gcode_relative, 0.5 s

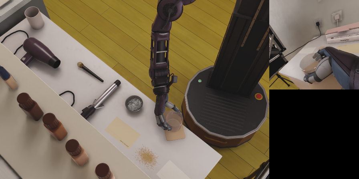R 513 -249 49, 32 80 -51, 93 -36 1, 58, tips 14 4 105, 18 75 105, 3 75 106, -10 74 102, -23 71 92. Camera 992 -213 1192, -44 -18 -88, -32 95 -3

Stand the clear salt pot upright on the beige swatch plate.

G91 G1 X-0.3 Y-2.6 Z4.5 A0.0 B0.0 C0.0 S80.6
M100 (thumb) -0.7 -21.2 -2.1
M100 (index) -0.1 14.7 -1.1
M100 (middle) 0.2 16.5 -0.9
M100 (ring) 0.0 16.1 0.1
M100 (little) -0.1 16.1 -6.0
